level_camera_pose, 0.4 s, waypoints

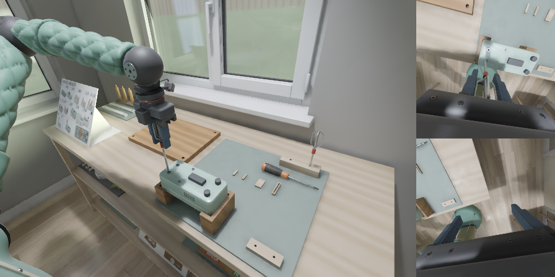R 308 236 127, 0 100 0, 74 0 -67, 110. L -156 310 481, 0 100 0, 80 1 -60, 34. Base. Camera 553, -4 54 84, 100 7 0
R577559282500600500574500433110 L461578370500600500580501440034 B500500500

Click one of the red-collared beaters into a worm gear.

L461580370500600500580501440000
